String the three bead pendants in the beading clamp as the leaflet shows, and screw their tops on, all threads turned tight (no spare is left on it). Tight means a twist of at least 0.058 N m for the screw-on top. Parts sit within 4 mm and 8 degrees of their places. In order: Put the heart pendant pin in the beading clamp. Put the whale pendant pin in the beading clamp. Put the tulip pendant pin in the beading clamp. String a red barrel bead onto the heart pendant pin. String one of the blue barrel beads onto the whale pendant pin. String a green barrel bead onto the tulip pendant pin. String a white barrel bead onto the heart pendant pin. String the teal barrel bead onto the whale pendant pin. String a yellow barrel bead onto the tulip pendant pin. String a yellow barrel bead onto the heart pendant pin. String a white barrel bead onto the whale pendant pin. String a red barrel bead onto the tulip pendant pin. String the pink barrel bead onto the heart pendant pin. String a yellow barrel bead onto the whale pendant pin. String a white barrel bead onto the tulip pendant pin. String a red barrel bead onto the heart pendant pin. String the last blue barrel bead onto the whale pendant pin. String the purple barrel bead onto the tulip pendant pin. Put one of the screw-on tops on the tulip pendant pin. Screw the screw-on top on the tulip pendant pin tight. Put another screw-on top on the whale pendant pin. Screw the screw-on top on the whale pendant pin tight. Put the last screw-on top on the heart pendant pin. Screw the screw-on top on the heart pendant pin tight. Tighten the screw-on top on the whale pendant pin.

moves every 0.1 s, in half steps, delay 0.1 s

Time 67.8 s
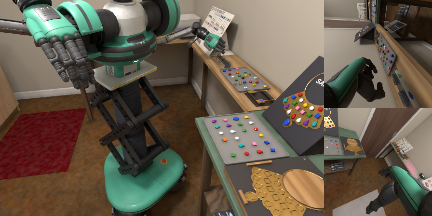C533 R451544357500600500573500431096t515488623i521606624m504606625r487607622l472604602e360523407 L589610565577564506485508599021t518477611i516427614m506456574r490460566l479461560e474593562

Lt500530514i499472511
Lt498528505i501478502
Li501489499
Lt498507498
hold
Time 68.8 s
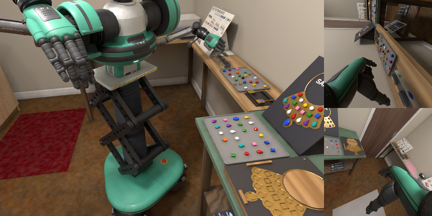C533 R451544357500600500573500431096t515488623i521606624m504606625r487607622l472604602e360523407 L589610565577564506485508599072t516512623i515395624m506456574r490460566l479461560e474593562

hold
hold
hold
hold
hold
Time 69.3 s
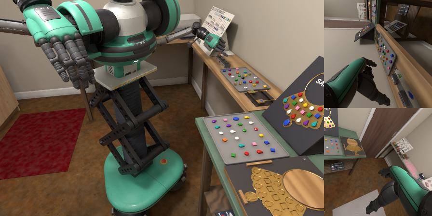C533 R451544357500600500573500431096t515488623i521606624m504606625r487607622l472604602e360523407 L589610565577564506485508599072t516512623i515395624m506456574r490460566l479461560e474593562

hold
hold
hold
hold
hold
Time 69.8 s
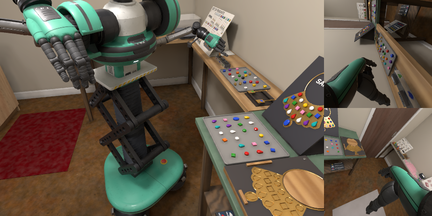C533 R451544357500600500573500431096t515488623i521606624m504606625r487607622l472604602e360523407 L589610565577564506485508599072t516512623i515395624m506456574r490460566l479461560e474593562

hold
hold
hold
hold
hold
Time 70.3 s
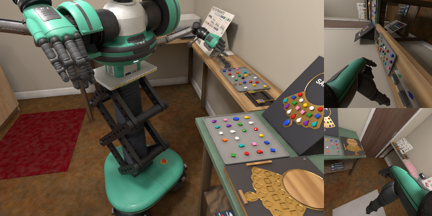C533 R451544357500600500573500431096t515488623i521606624m504606625r487607622l472604602e360523407 L589610565577564506485508599072t516512623i515395624m506456574r490460566l479461560e474593562

hold
hold
hold
hold
hold
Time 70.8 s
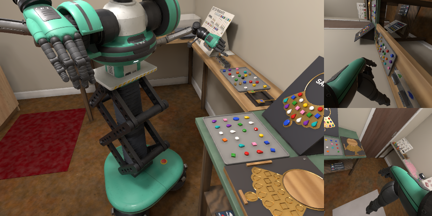C533 R451544357500600500573500431096t515488623i521606624m504606625r487607622l472604602e360523407 L589610565577564506485508599072t516512623i515395624m506456574r490460566l479461560e474593562

hold
hold
hold
hold
hold
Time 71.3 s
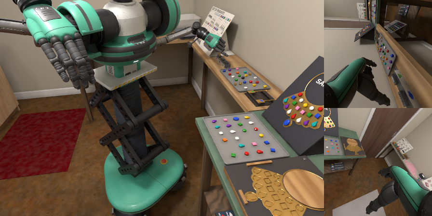C533 R451544357500600500573500431096t515488623i521606624m504606625r487607622l472604602e360523407 L589610565577564506485508599072t516512623i515395624m506456574r490460566l479461560e474593562

hold
hold
hold
hold
L504498480500500506500t499489502i499511502
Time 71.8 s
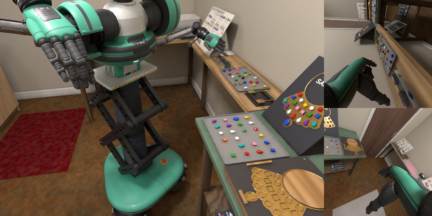C533 R451544357500600500573500431096t515488623i521606624m504606625r487607622l472604602e360523407 L589610565577564506485508599072t516512623i515395624m506456574r490460566l479461560e474593562

L509498455499502514500t499483502i499516502
L515498429497502521500t500484501i500516501
L520498411497502527500t500488500i500511500
L523496401497502530500t500490500i500510500
L523496398497502530500t500487500i500511500
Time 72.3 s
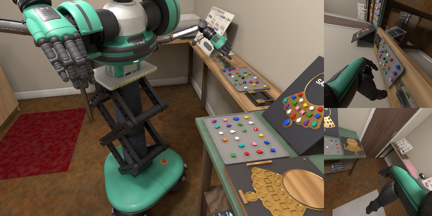C533 R451544357500600500573500431096t515488623i521606624m504606625r487607622l472604602e360523407 L593610546562578504485507599041t515492624i515415626m506456574r490460566l479461560e481590569

L523496395495502528500t500487500i500511500
L523498395495504528500t500490500i500512500
L524500397497504530500t500491500i500506500
L524500397495502531500t500498500i500506500
L524500397495502531500t500497500
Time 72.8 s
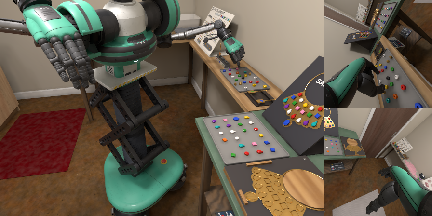C533 R451544357500600500573500431096t515488623i521606624m504606625r487607622l472604602e360523407 L598610517538593500486506599019t515477625i515429626m506456574r490460566l479461560e506587575

L526500398495502531500t500498499i500505499e615470495
L527500400495502534500t500492498i501509498m500500498r500499498l500500499
L527502403493502535500t500499500i500501500m500500501r500499500l501500500
L525504407493502535500i500498501m500500501r500500501
L525504410494502532500l500500501
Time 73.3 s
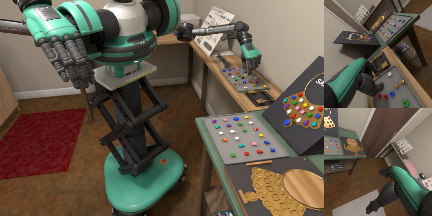C533 R451544357500600500573499431096t515488623i521606624m504606625r487607622l472604602e360523407 L604612490506600496486504599014t515474624i515434625m507457574r490459565l479461559e538577570

L524504418494502527500i500498500
L522504425496502522500
L522508425494500521500e552516428
L521512418494500524500e539554402
L518518410494502527500
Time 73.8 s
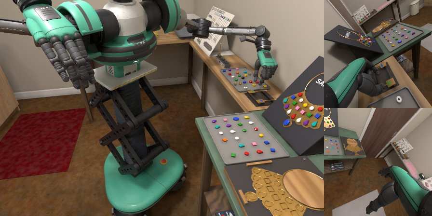C533 R451544357500600500573499431096t515488623i521606624m504606625r487607622l472604602e360523407 L610614470482598494486504599016t515475624i515432625m507456575r490460566l478461560e555576552

L511522419494504521500
L504524438496502514500
L498522462498500507500
L496516477
L498510489
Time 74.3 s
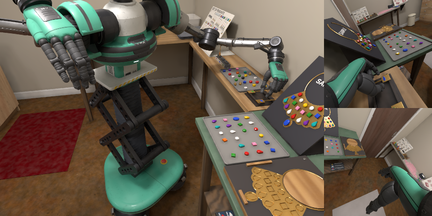C533 R451544357500600500573500431096t515488623i521606624m504606625r487607622l472604602e360523407 L610620455469595492487504599016t515475624i515432625m507456575r490460566l478461560e560581535

hold
hold
hold
hold
hold
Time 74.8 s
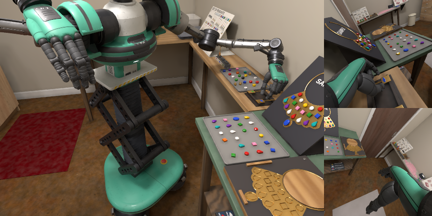C533 R451544357500600500573500431096t515488623i521606624m504606625r487607622l472604602e360523407 L611620454470595491487505599016t515475624i515432625m507456575r490460566l478461560e560582534

hold
L500500500
L497504500
L496508498
L496508498
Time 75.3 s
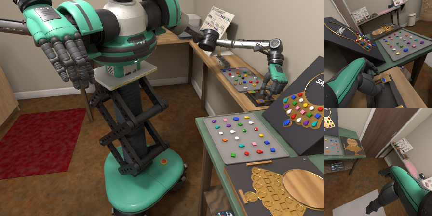C533 R451544357500600500573500431096t515488623i521606624m504606625r487607622l472604602e360523407 L610621454470595491487505599016t515475624i515432625m507456575r490460566l478461560e559582534

L496510498
L496510498
L496508498
L496508498
L496508498
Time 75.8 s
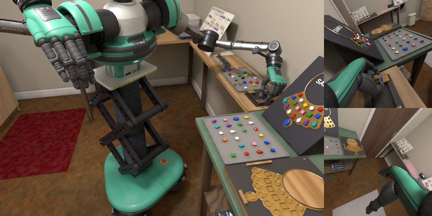C533 R451544357500600500573500431096t515488623i521606624m504606625r487607622l472604602e360523407 L609624454470595491487505599016t515475624i515432625m507456575r490460566l478461560e559583534

L497508500
L499510498
L499510498
L498508501
L498508501
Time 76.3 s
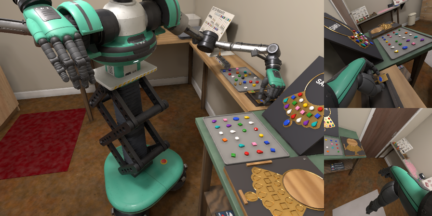C533 R451544357500600500573500431096t515488623i521606624m504606625r487607622l472604602e360523407 L609626453470595492487505599016t515475624i515432625m507456575r490460566l478461560e558584534

L500508500
L500508500
L500500500
hold
hold
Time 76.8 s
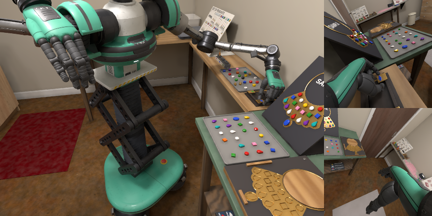C533 R451544357500600500573500431096t515488623i521606624m504606625r487607622l472604602e360523407 L609627453470595492487505599016t515475624i515432625m507456575r490460566l478461560e558584534

hold
hold
hold
L500498500500498500500t499500500
L500494500t500497500i500502500
